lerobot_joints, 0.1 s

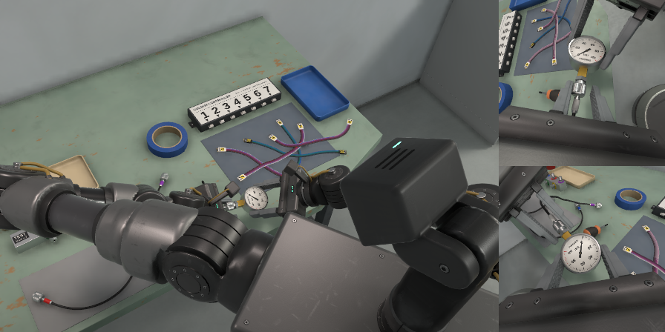R joints 73 -19 -118 58 -9 17 -115, 438 317 98, -17 82 -55, 94 30 15, 62. L joints -12 78 -34 135 -3 -42 -146, 385 367 97, 66 -18 -73, -63 -66 -41, 31. Torso joints 798. Camera -242 99 1124, 58 21 -78, 41 -91 6
{"right_j1.pos": 72.8, "right_j2.pos": -18.6, "right_j3.pos": -117.7, "right_j4.pos": 57.5, "right_j5.pos": -9.1, "right_j6.pos": 16.9, "right_j7.pos": -115.3, "right_grip.pos": 56, "left_j1.pos": -11.9, "left_j2.pos": 77.6, "left_j3.pos": -34.5, "left_j4.pos": 135.0, "left_j5.pos": -3.1, "left_j6.pos": -42.1, "left_j7.pos": -145.9, "left_grip.pos": 28, "t1.pos": 798.1}

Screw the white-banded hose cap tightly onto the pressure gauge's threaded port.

{"right_j1.pos": 72.7, "right_j2.pos": -18.5, "right_j3.pos": -117.5, "right_j4.pos": 57.6, "right_j5.pos": -9.0, "right_j6.pos": 16.7, "right_j7.pos": -115.2, "right_grip.pos": 47, "left_j1.pos": -2.3, "left_j2.pos": 81.0, "left_j3.pos": -34.9, "left_j4.pos": 131.2, "left_j5.pos": -22.3, "left_j6.pos": -27.8, "left_j7.pos": -120.4, "left_grip.pos": 28, "t1.pos": 798.2}
